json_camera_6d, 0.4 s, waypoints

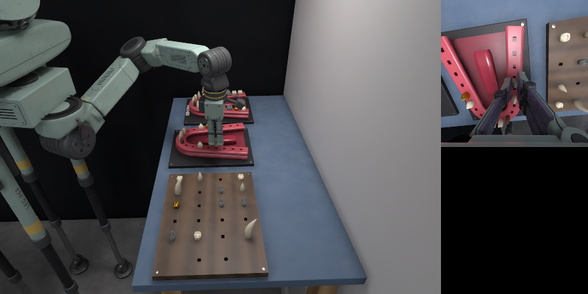R -13 -27 906, 1 80 60, -11 60 -79, 11. Camera 584, -1 -80 -59
{"arm": {"position": [-0.013, -0.027, 0.906], "rotation": [0.994, 0.055, -0.097, -0.111, 0.598, -0.794], "gripper": 0.011}}

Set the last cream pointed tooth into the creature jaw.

{"arm": {"position": [-0.013, -0.018, 0.913], "rotation": [0.993, 0.058, -0.102, -0.116, 0.593, -0.797], "gripper": 0.000}}
